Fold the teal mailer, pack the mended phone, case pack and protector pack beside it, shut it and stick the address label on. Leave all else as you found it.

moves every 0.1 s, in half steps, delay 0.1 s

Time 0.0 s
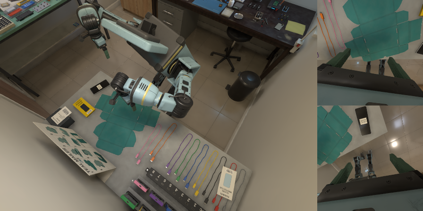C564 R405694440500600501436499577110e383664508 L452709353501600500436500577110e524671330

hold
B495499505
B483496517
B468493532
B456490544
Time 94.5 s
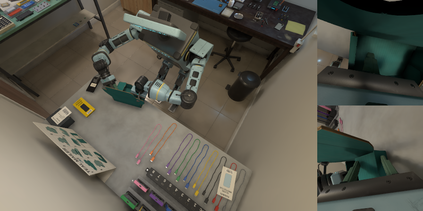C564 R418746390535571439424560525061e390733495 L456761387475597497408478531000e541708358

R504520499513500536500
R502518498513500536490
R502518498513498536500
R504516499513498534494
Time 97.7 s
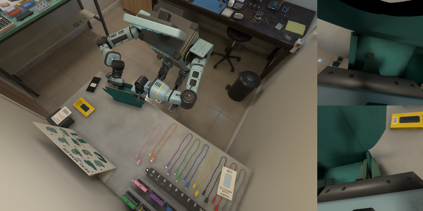C564 R414751391479569431405502531009e388727494 L456761387475597497408478531000e541708358

hold
hold
R502512500503498505507
R502522500506498513500
R500534500510498518500
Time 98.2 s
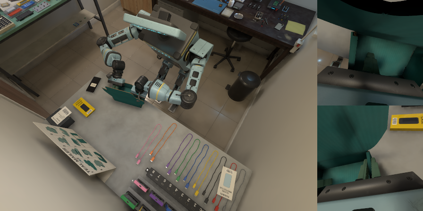C564 R414751391476568431405498531009e388727494 L456761387475597497408478531000e541708358

R500542500510500518500
R498546500508500511507
R498550498507500505507
R497546495
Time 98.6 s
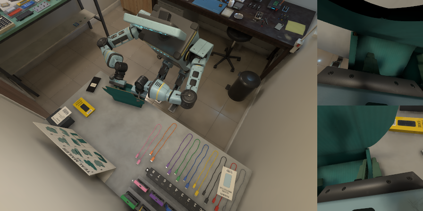C564 R414755391470567433406488531013e389728492 L457761387475597496408478531000e541708358

R497542495506500501507
R497542495
hold
hold
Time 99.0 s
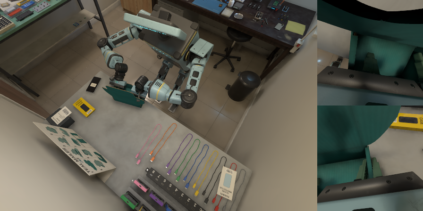C564 R414757392470569434406488530014e389728491 L457761387475597496408477531000e541708358

hold
R499526496500500502516
R500516498
R501498496495500503500
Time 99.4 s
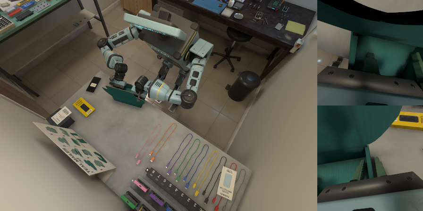C564 R414757392471571436405488530030e389728491 L457761387475597496408478531000e541708358

R503476496497502504500
R503452507512506500500
R505434519531506492500
R512436526546508488500
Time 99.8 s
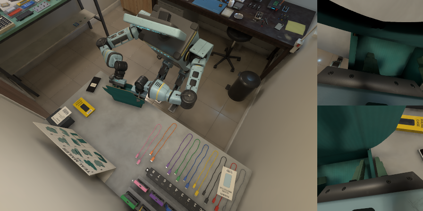C564 R415750393470575441406486531030e389724488 L457761387475597497408478531000e541708358

R516446531554508488470
R516468531552506489500
R512490526544506490500e518448460
R504508515527504494500e509460481
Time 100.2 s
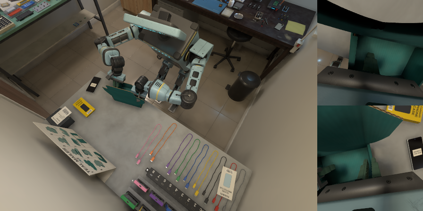C564 R419740399475593475406483530003e392711476 L457761387475597497408478531000e541708358

R499518504e500480498
R498530500e497494504
R498530498e497500506
R498532500
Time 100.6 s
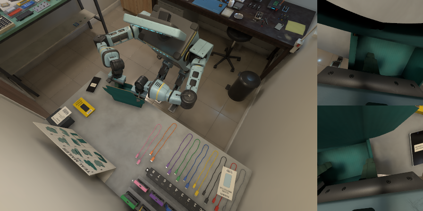C564 R419744401476596482406482530000e393706475 L457761387475597497408478531000e541708358

R498532500
R498532500
hold
R498520500
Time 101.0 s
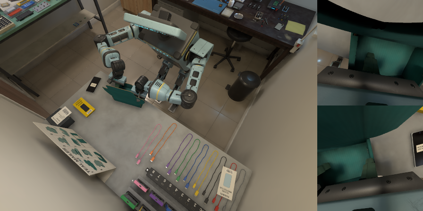C564 R419746401476595481406482530000e392706475 L457761387475597497408477531000e541708358

R498510500
R498508500
hold
hold
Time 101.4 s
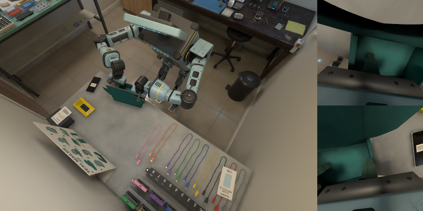C564 R419746400476595482406482530000e393706475 L457761387475597497408477531000e541708358

hold
R497512490500504498500 L498514488500504498500
R497512477500508498500 L496514471500506498500
R500512460498510500500 L496516445500510498500
R501514448498512502500 L496516429500512498500
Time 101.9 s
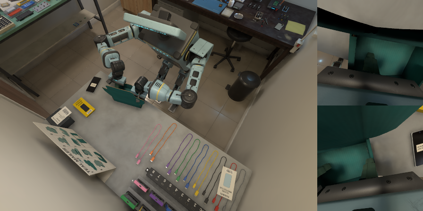C564 R419745399476595482407483533000e394706473 L456761386476597498409478534000e541708358

R502514444498514502500 L497516421498514498500
R500514443496514499500 L495516421498514500500
R500512443496514499500 L495516422498514500500
R502510444496514501500 L497516421498514498500
